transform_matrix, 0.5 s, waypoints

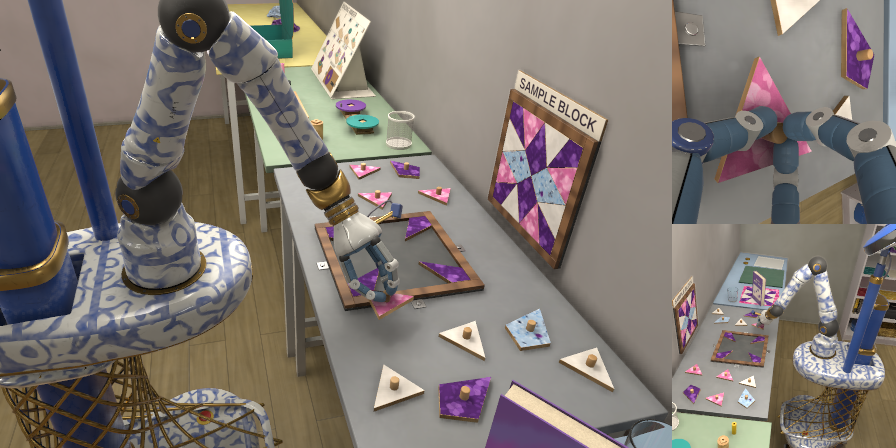R 451 -195 79, 38 -58 -72, -53 -78 34, 9, tips 0 -14 146, 7 4 143, -12 9 146. Base. Camera 166 -861 685, 23 81 -55, 97 -26 2
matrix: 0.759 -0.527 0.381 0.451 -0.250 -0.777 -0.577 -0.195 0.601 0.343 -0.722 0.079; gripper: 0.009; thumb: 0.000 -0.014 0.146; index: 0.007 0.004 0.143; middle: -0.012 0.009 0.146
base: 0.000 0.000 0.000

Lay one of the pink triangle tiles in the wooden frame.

matrix: 0.759 -0.537 0.368 0.443 -0.264 -0.771 -0.579 -0.085 0.595 0.343 -0.727 0.090; gripper: 0.000; thumb: 0.000 -0.011 0.144; middle: -0.007 0.002 0.143
